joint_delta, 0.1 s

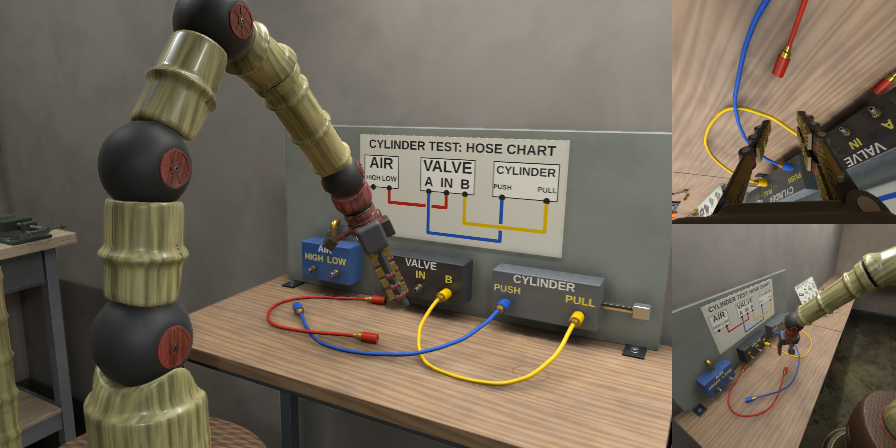R joints 16 6 19 108 -32 30 77, 577 -231 113, 26 -35 -90, 91 41 10, 42. Torso joints 126. Base. Camera -592 -462 513, 93 29 -21, 30 -96 -1

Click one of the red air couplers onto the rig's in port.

R454491519501471538662500 B500500500
